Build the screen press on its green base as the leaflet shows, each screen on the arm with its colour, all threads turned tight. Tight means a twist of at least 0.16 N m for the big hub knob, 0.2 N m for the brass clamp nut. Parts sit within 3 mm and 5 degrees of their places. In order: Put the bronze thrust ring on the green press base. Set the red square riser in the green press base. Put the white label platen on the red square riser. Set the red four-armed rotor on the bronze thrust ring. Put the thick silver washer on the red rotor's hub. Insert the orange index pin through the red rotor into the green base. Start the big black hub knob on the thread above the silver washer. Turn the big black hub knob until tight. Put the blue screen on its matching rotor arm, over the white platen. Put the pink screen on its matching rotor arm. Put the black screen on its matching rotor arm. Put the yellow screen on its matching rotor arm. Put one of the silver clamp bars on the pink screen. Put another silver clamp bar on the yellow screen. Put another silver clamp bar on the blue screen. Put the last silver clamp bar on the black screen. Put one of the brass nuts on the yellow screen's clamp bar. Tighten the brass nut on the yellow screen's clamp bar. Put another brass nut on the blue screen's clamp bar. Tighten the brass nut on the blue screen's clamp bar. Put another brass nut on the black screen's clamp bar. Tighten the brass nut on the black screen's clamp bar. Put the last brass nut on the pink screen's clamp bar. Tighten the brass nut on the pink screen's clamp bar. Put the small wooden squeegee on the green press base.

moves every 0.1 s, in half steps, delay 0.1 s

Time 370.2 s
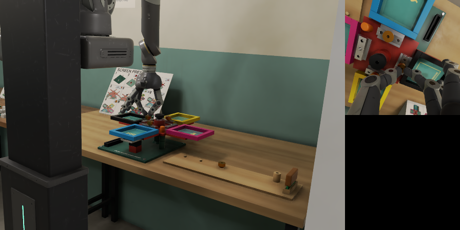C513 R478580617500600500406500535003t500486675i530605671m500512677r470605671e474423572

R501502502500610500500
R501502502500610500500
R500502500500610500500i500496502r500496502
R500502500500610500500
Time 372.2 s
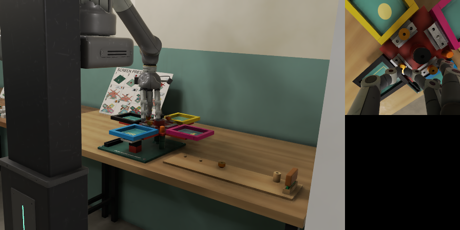C513 R478580616500600500507500400003t500487675i530596676m500513677r470596676e423436583

R498502501500606500500i500499500r500499500
R499502502500606500500t500506498i500502498m500488495r500502498
R499502502500606500500t500499499i500515492m500497498r500515492
R498502501500580500500t500491501i500521488m500507501r500521487e466534499
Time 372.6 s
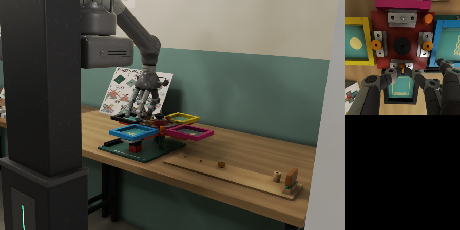C513 R478580616500600500431500428003t500487675i530596676m500513677r470596676e413444583

R498502501500536500500t500489501i500520486m500510501r500520487
R500502500500508500500t500488502i500513490m500510502r500515488
Rt500490502i500510492m500505501r500510492
Rt500496501
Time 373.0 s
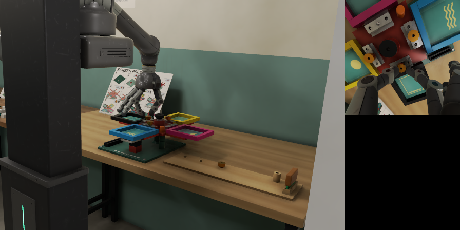C513 R477580617500600500409500458020t500478675i530619662m500521678r470619661e408449583

Rt500500499
Rt500502500
R501500498
Rt500501500
hold
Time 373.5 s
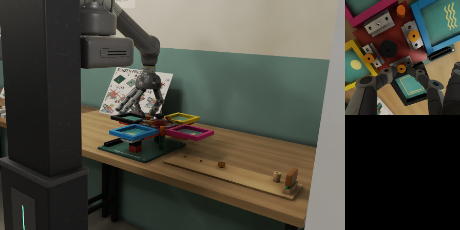C513 R478580617500600500410500457024t500475676i530625657m500522678r470625657e409449583

hold
R501496498500454500500
R501494498500410500500
R501494498500396500500
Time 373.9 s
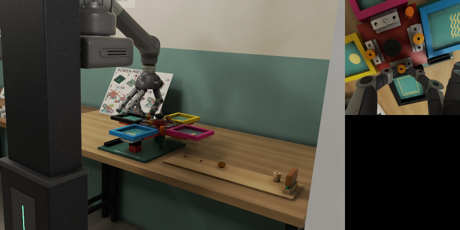C513 R478580616500600500422500437023t500476676i530625657m500522678r470625657e410447583

R501498498500394500500
R502500499500392500500
R504500499500392500500
R504498499500390500500
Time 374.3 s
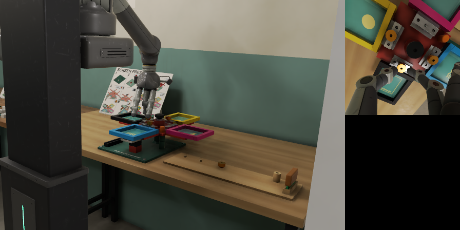C513 R478580616500600500494500400023t500476676i530625657m500522678r470625657e419438583

R502498499500390500500
R502500501500390500500
R502500501500392500500
R501498502500392500500
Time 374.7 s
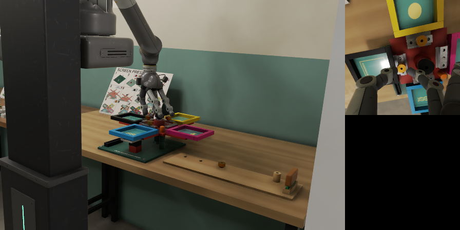C513 R478580616500600500571500430022t500476676i530625657m500521678r470625657e431431582

R503500503500390500500
R502500501498390501500m500501500
R501500502498390501500
R499500502501390502500
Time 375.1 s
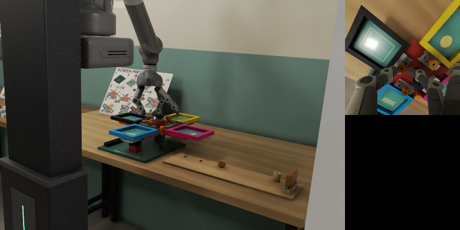C513 R479579617501600500600499508023t500476676i530625657m500522678r470625657e442426580

R499500502501392502500
R500498500500390500500
R498500501500390500500
R498500501498392501500e537496491
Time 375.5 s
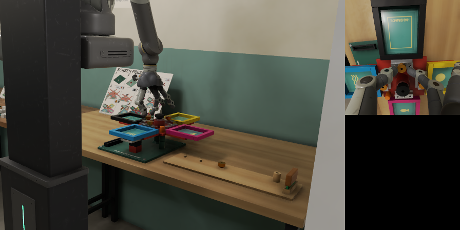C513 R478579617500600500559500581024t500476676i530625657m500522678r470625657e454423577

R498500501498392501500
R498500501500390500500
R499500498500390500500
R499498498500392500500
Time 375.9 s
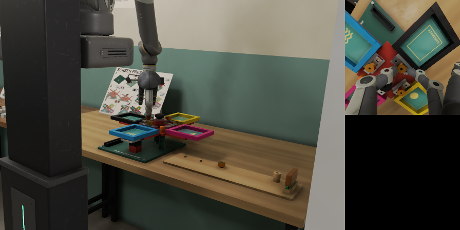C513 R478580617500600500477500597024t500476676i530625657m500522678r470625657e463422575

R498500499501392502500
R498500499500392500500
R499500498500390500500
R499500498498390501500e534504488
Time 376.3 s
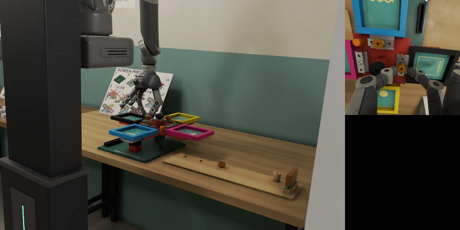C513 R477579617500600500412500547024t500476676i530625657m500522678r470625657e472422572

R501500496500392500500
R499502498500392500500
R499504498500392500500t500502500m500497500
R501504498500390500500t500505500m500495500
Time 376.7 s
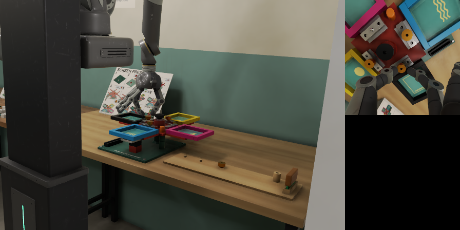C513 R477580616500600500407500464023t500476676i530625657m500522678r470625657e480423570

R501504498500392500500m500495500
R502502499500430500500t500505500m500495500
R500502500500474500500t500505500m500495500
Rt500505500m500495500
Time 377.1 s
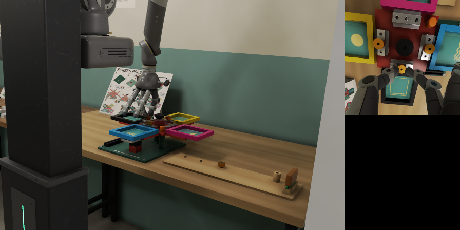C513 R478580616500600500447500415013t500480676i530625657m500517678r470625657e488426567

Rt500501499m500497499
R499502498501506502500t500505498i500498502m500492497r500497503
R498502499501540502500t500506498i500496504m500490496r500494505
R498502501498584501500t500507498i500494505m500490496r500493506
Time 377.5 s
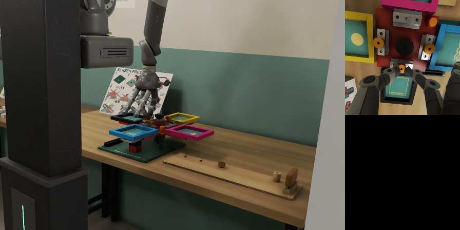C513 R478580616500600501443500418007t500483675i530624658m500513677r470623658e488426567

R499502502498606501500i500494505m500491497r500492506
R499504502500612500500t500505498i500494505m500490496r500492506
R501504502500614500500t500506498i500493505m500489496r500492506e452492520
R501502502500614500500t500507497m500488495r500492505
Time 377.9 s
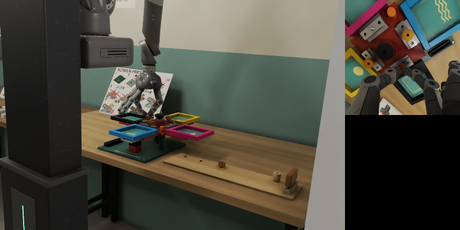C513 R477580617500600500402500482004t500485675i530617664m500512677r470614666e481424569

R502504501500614500500t500508497i500496503m500487494r500492505
R502504501500614500500i500493504m500486494r500493504
R502502499500612500500t500509496i500493505m500484493r500492504
R502504499498614501500i500494504r500493504
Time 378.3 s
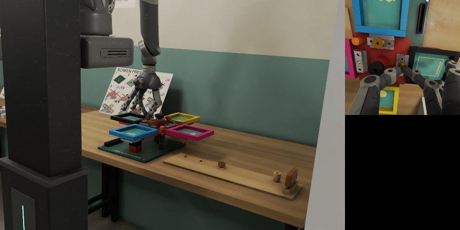C513 R478580617500600500422500563004t500485675i530608670m500512677r470604671e472423573

R502504499498614501500i500494503r500493504
R504502499500612500500i500498501r500495503
R503502497500614500500i500498501
R503504497499614498500i500496502
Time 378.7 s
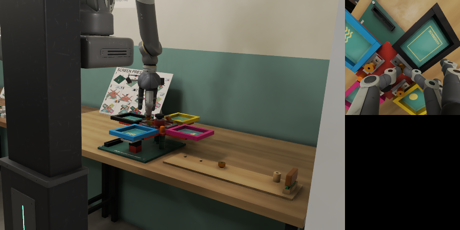C513 R478580618499600500496500600004t500485675i530603673m500512677r470597676e464423575

R503504497499612498500
R503502495500612500500
R503502495500614500500i500497501r500499500
R502504493498614501500e442514515
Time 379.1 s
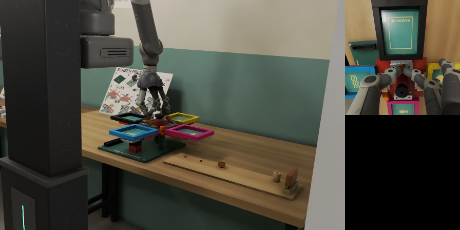C513 R479580618500600501573500568003t500486674i530599675m500512677r470596676e455423578

R500504494498614501500i500497501
R498502494499614498500
R498502494499614498500
R499504496500614500500
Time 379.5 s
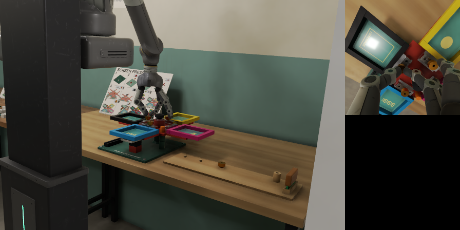C513 R479580617500600500599500489003t500486674i530596676m500512677r470595676e443426580

R497504497498612501500
R497502497498612501500
R496502499500614500500
R496502499500614500500
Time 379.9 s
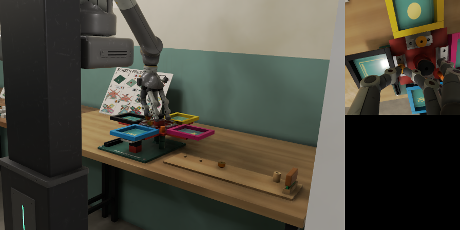C513 R479580616500600500556500417003t500486674i530596676m500511677r470595676e431431582

R494502502500612500500
R495502504500612500500
R495502504500612500500
R497502505500610500500i500499500
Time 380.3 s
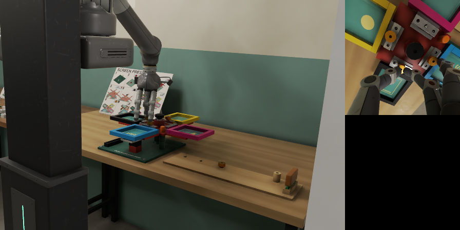C513 R478580616500600500475500403003t500485675i530596676m500511677r470595676e420438583

R497502505500608500500t500506498i500504498m500489495r500504498
R497502505500608500500t500499499i500516492m500499498r500516491
R497502505500580500500t500492501i500521487m500508500r500517491
R501502502499536498500t500490501i500521486m500510501r500521487
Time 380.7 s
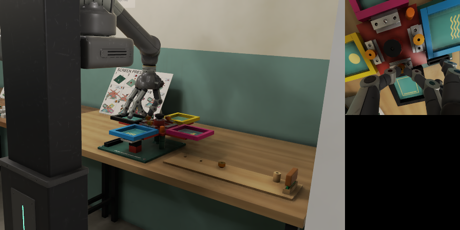C513 R477580616500600500414500450005t500484674i530606671m500513677r470604671e411446583

R501502502t500489502i500515489m500510502r500515489
Rt500491502i500509493m500505501r500511491
Rt500496501
Rt500500501
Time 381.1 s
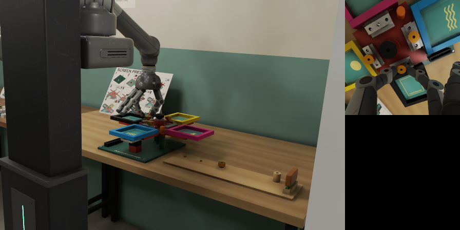C513 R477581616500600499410500457025t500474676i530623658m500522678r470623659e409448583

R502498499500490500500t500498500i500501499m500504500
R502492499501452502500
R502488499501416502500e527466499
R504490501502398499500m500501500
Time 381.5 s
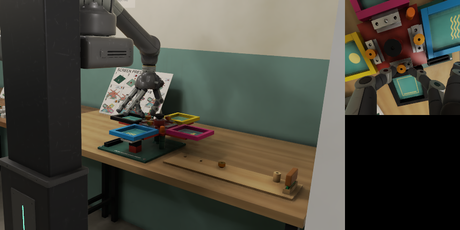C513 R478580616500600500423500436030t500472676i530624658m500526678r470624657e411446583

R502496499500394500500
R502498499500394500500i500502498
R502500499500394500500
R502500499500392500500
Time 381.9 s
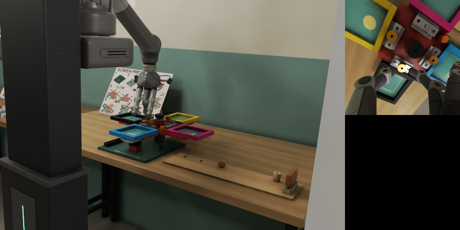C513 R478579616500600500495500400031t500472676i530623658m500526678r470624657e419438583

R502500499500390500500
R502500501500388500500
R501498502500388500500
R501498502500388500500
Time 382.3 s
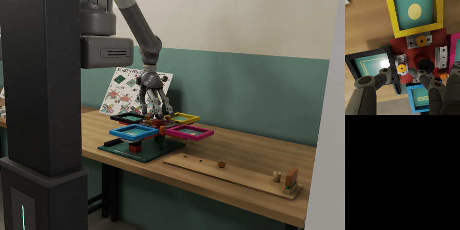C513 R478579616500600500572500431030t500472676i530623659m500525678r470624657e430431582

R502500499501388502500
R502500499499388502500
R501498502500388500500
R499500502500388500500
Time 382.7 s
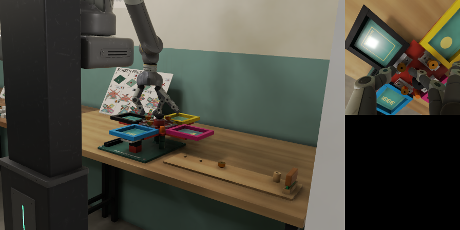C513 R479579617500600500599500512031t500472676i530623659m500526678r470624657e443425580

R500500500500390500500
R500500500500390500500
R500500500498390501500
R498500501498390501500
